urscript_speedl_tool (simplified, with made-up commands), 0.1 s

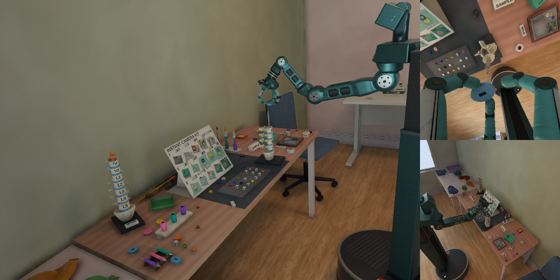R 305 467 1826, -1 100 0, 100 1 3, 42, tips 0 -28 136, 27 16 139, -24 14 137. Base. Camera 841, -4 33 94, 99 12 0

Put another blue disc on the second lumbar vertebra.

speedl(in_tool([0.085, -0.018, 0.030, 0.00, 0.00, 0.00]), a=5)
rq_move(210)
set_thumb([0.000, 0.000, 0.000])
set_index([0.000, 0.000, 0.000])
set_middle([0.000, 0.000, 0.000])
set_base([0.000, 0.000, 0.00])
